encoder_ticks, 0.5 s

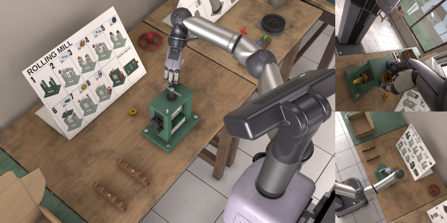R joints 99 49 85 57 -49 -102 -99, 518 -256 203, 0 0 -100, -38 93 0, 23, tips 13 22 104, 18 57 105, 4 57 105, -10 52 102. Torso joints 733. Base. Camera -21 465 1241, 37 -46 -81, -78 -62 0
3173,2604,3013,2694,1486,884,926,23,13,22,104,18,57,105,4,57,105,-10,52,102,733,0,0,2048

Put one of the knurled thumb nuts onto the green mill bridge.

3164,2606,3008,2697,1486,895,918,8,16,38,100,18,48,103,4,52,103,-10,53,102,733,0,0,2048
